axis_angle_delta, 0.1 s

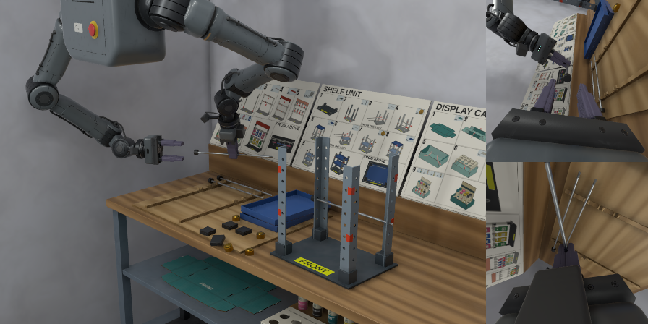R 417 6 157, 30 23 -93, -75 -55 -38, 5. L 302 162 155, 60 -80 0, 0 0 -100, 42. Base. Camera -872 -1662 754, 60 75 -28, 78 -63 -1

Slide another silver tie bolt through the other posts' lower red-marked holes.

right position: 0.0 0.0 0.0; gripper: 0.0
left position: 1.1 -1.4 -0.1; rotation: 0.62 -0.78 0.08 0.1
base: 0.0 0.0 0.0
